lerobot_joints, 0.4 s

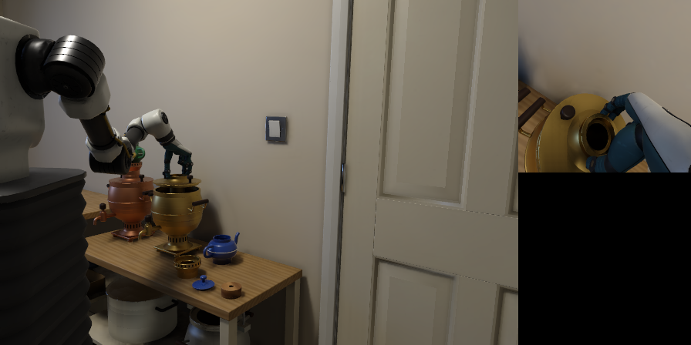R joints 46 -7 62 -27 -79 37, 656 -232 296, -1 0 -100, 81 -58 -1, 66, tips 15 6 125, 25 86 126, 6 87 125, -10 43 56, -22 42 51. Torso joints 437. Base. Camera -791 -583 525, 99 3 -15, 3 -100 2
{"j1.pos": 46.4, "j2.pos": -6.6, "j3.pos": 62.1, "j4.pos": -27.4, "j5.pos": -79.2, "j6.pos": 37.0, "grip.pos": 68, "thumb_x.pos": 15.4, "thumb_y.pos": 6.0, "thumb_z.pos": 124.5, "index_x.pos": 24.6, "index_y.pos": 86.5, "index_z.pos": 125.6, "middle_x.pos": 6.4, "middle_y.pos": 86.9, "middle_z.pos": 125.1, "ring_x.pos": -10.4, "ring_y.pos": 43.1, "ring_z.pos": 55.5, "little_x.pos": -22.2, "little_y.pos": 42.0, "little_z.pos": 50.7, "t1.pos": 436.8, "forward.pos": 0.0, "left.pos": 0.0, "turn_left.pos": 0.0}

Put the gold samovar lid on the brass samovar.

{"j1.pos": 44.7, "j2.pos": -6.5, "j3.pos": 59.7, "j4.pos": -28.2, "j5.pos": -75.3, "j6.pos": 38.7, "grip.pos": 53, "thumb_x.pos": 17.1, "thumb_y.pos": 38.3, "thumb_z.pos": 119.7, "index_x.pos": 22.9, "index_y.pos": 69.8, "index_z.pos": 124.6, "middle_x.pos": 6.2, "middle_y.pos": 70.1, "middle_z.pos": 122.2, "ring_x.pos": -10.6, "ring_y.pos": 43.4, "ring_z.pos": 55.4, "little_x.pos": -21.8, "little_y.pos": 42.0, "little_z.pos": 50.6, "t1.pos": 436.9, "forward.pos": -0.1, "left.pos": 0.3, "turn_left.pos": 0.0}
